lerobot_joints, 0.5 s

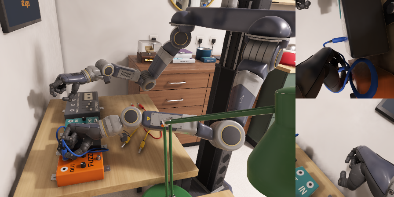R joints 38 35 -47 86 19 -35 5, 679 -206 129, 62 7 -78, 77 15 62, 14, tips 17 26 106, 17 67 108, 6 43 74, -10 40 66, -22 39 60. L joints 13 43 -55 65 -9 -27 -20, 719 55 58, 81 33 -49, -45 88 -15, 0, tips 11 -35 106, 18 -56 109, 7 -45 62, -10 -43 56, -22 -42 51. Torso joints 534. Base. Camera 760 566 475, -50 -76 -42, -85 53 6
{"right_j1.pos": 37.8, "right_j2.pos": 35.4, "right_j3.pos": -46.8, "right_j4.pos": 86.4, "right_j5.pos": 19.0, "right_j6.pos": -34.9, "right_j7.pos": 5.2, "right_grip.pos": 15, "right_thumb_x.pos": 17.2, "right_thumb_y.pos": 26.3, "right_thumb_z.pos": 106.4, "right_index_x.pos": 17.2, "right_index_y.pos": 67.4, "right_index_z.pos": 107.9, "right_middle_x.pos": 6.3, "right_middle_y.pos": 43.3, "right_middle_z.pos": 74.0, "right_ring_x.pos": -9.9, "right_ring_y.pos": 40.0, "right_ring_z.pos": 66.0, "right_little_x.pos": -21.6, "right_little_y.pos": 39.1, "right_little_z.pos": 59.6, "left_j1.pos": 13.2, "left_j2.pos": 42.6, "left_j3.pos": -54.8, "left_j4.pos": 64.8, "left_j5.pos": -8.6, "left_j6.pos": -26.7, "left_j7.pos": -19.6, "left_grip.pos": 0, "left_thumb_x.pos": 11.3, "left_thumb_y.pos": -35.2, "left_thumb_z.pos": 105.7, "left_index_x.pos": 18.4, "left_index_y.pos": -56.0, "left_index_z.pos": 108.8, "left_middle_x.pos": 6.6, "left_middle_y.pos": -44.7, "left_middle_z.pos": 62.4, "left_ring_x.pos": -10.1, "left_ring_y.pos": -43.2, "left_ring_z.pos": 55.6, "left_little_x.pos": -22.0, "left_little_y.pos": -41.9, "left_little_z.pos": 50.8, "t1.pos": 533.8, "forward.pos": 0.0, "left.pos": 0.0, "turn_left.pos": 0.0}

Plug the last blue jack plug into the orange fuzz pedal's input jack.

{"right_j1.pos": 37.9, "right_j2.pos": 35.4, "right_j3.pos": -46.8, "right_j4.pos": 86.6, "right_j5.pos": 19.0, "right_j6.pos": -35.1, "right_j7.pos": 5.2, "right_grip.pos": 12, "right_thumb_x.pos": 17.2, "right_thumb_y.pos": 27.8, "right_thumb_z.pos": 106.9, "right_index_x.pos": 17.4, "right_index_y.pos": 66.7, "right_index_z.pos": 107.5, "right_middle_x.pos": 6.3, "right_middle_y.pos": 43.3, "right_middle_z.pos": 74.1, "right_ring_x.pos": -9.9, "right_ring_y.pos": 40.0, "right_ring_z.pos": 66.1, "right_little_x.pos": -21.4, "right_little_y.pos": 39.1, "right_little_z.pos": 59.7, "left_j1.pos": 13.7, "left_j2.pos": 43.4, "left_j3.pos": -55.4, "left_j4.pos": 66.2, "left_j5.pos": -6.8, "left_j6.pos": -28.9, "left_j7.pos": -20.7, "left_grip.pos": 17, "left_thumb_x.pos": 17.2, "left_thumb_y.pos": -24.4, "left_thumb_z.pos": 107.2, "left_index_x.pos": 16.7, "left_index_y.pos": -69.3, "left_index_z.pos": 107.5, "left_middle_x.pos": 6.6, "left_middle_y.pos": -43.3, "left_middle_z.pos": 72.5, "left_ring_x.pos": -10.0, "left_ring_y.pos": -40.1, "left_ring_z.pos": 65.4, "left_little_x.pos": -21.0, "left_little_y.pos": -40.0, "left_little_z.pos": 56.2, "t1.pos": 533.6, "forward.pos": 0.0, "left.pos": 0.0, "turn_left.pos": 0.0}
